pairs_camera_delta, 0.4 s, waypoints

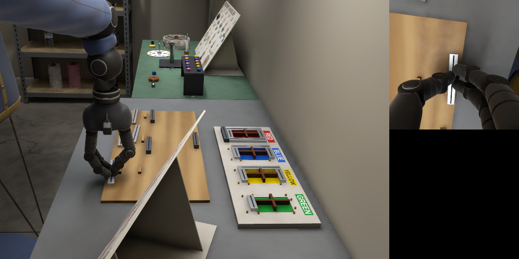R -206 92 990, -5 90 44, -99 1 -13, 0, tips 0 -9 176, 15 8 178, -15 7 178. Base. Camera 561, 4 -90 -43

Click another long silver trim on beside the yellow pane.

position x=+9 y=-20 z=-10 thumb thumb_x=+0 thumb_y=+14 thumb_z=-6 index index_x=+0 index_y=-11 index_z=-4 middle middle_x=+0 middle_y=-12 middle_z=-5 | base forward=+0 left=+0 turn_left=+0.0
